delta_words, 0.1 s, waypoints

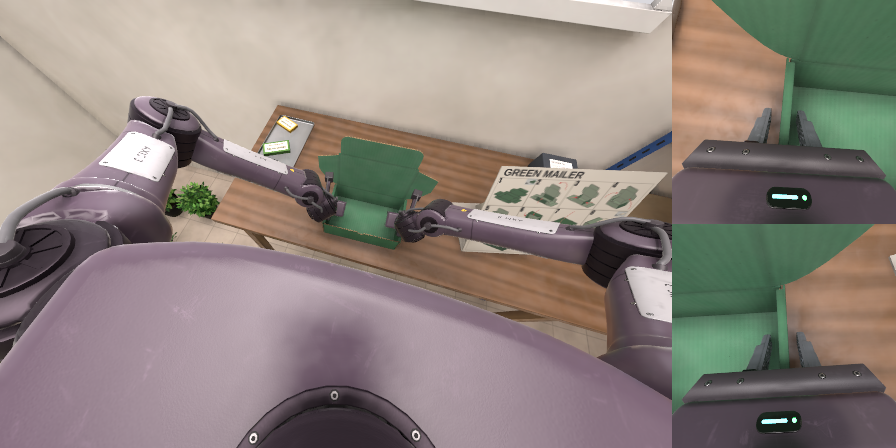R 223 708 337, 14 85 50, 97 -2 -24, 36. L -15 707 398, 11 85 52, 97 2 -25, 36. Base. Camera 1557, 0 91 41, 100 0 0

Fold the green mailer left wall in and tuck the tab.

R up 4 away 2 tipaway 1 L up 2 tipaway 1 tipright 1 B500500500
